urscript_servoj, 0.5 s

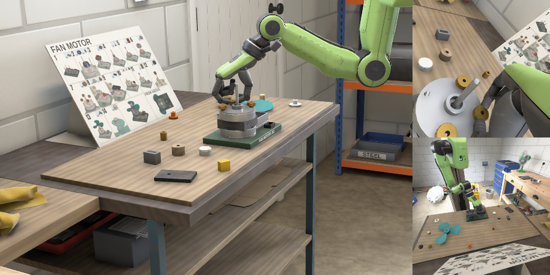R joints 2 -2 118 -83 -3, 476 -142 98, 0 0 -100, 100 5 1, 7, tips 17 31 108, 18 62 109, 6 44 70, -10 42 62. Torso joints 790. Base. Camera 606 1444 491, -4 -96 -29, -100 5 -4
servoj([0.0367, -0.0357, 2.0640, -1.4510, -0.0569])
rq_move(235)
set_thumb([0.017, 0.031, 0.108])
set_index([0.018, 0.062, 0.109])
set_middle([0.006, 0.044, 0.070])
set_ring([-0.010, 0.042, 0.062])
set_torso([0.790])
set_base([0.000, 0.000, 0.0000])

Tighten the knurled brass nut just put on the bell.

servoj([0.0377, -0.0350, 2.0624, -1.4508, -0.0554])
rq_move(221)
set_thumb([0.018, 0.027, 0.107])
set_index([0.017, 0.066, 0.108])
set_middle([0.007, 0.044, 0.069])
set_ring([-0.010, 0.042, 0.061])
set_base([0.000, 0.000, 0.0007])
